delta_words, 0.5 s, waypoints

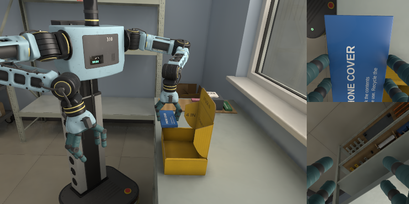R -190 403 555, 23 97 0, 60 -14 78, 64, tips 19 -40 131, 19 40 131, -19 40 131, -19 -40 131. L 83 440 882, 0 100 1, 100 0 8, 70, tips 18 43 131, 19 -43 131, -19 -43 132, -19 43 131. Base. Camera 1331, 1 38 92, 100 -3 0

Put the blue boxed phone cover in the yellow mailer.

R left 1 near 1 tipaway 0 open 1i500500500r500500500 L right 29 down 10 near 133 tipnear 1 cw 4 close 15t500493500i500512500m500512500r500488500 B500500500
